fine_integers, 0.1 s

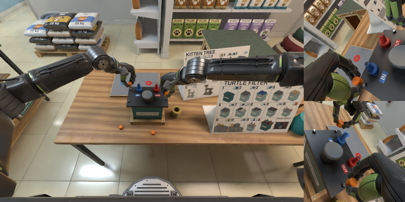R 508 -72 214, -1 0 -100, 82 57 -1, 15, tips 15 31 125, 24 60 125, 6 62 126, -10 41 60, -22 40 54. L 574 115 216, 0 -1 -100, -82 58 0, 15, tips 16 -31 124, 24 -61 125, 6 -61 125, -10 -41 59, -22 -41 54. Base. Head 0 52. Camera 100 0 678, 61 0 -79, 0 -100 0
50814,-7180,21397,-14610,-27752,55,1464,1484,3123,12485,2385,6008,12544,624,6165,12595,-1008,4119,5957,-2162,4018,5384,57356,11472,21552,14411,-27851,50,1542,1561,-3062,12397,2358,-6086,12527,641,-6121,12514,-976,-4126,5907,-2179,-4065,5357,0,0,0,-4,9087

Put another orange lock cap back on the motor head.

50772,-7173,21199,-14613,-27755,65,7,1569,3729,12333,2340,5749,12465,572,5788,12385,-1018,4133,5930,-2061,4013,5449,57359,11538,21295,14412,-27852,48,74,1543,-3613,12256,2383,-5860,12492,630,-5901,12497,-988,-4072,5948,-2156,-4068,5349,5,0,-1,-3,9081
